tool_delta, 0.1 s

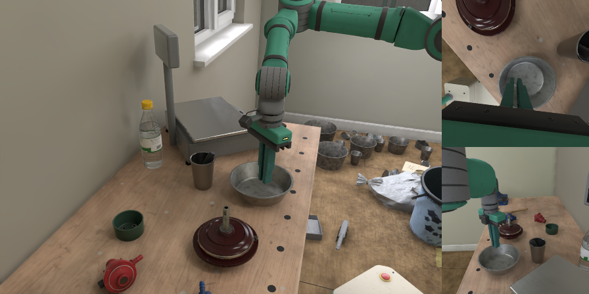R 127 551 792, 0 100 0, -50 0 87, 8. Camera 637, 0 50 87, 100 -1 0

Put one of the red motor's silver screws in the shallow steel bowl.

R485510538499499502499
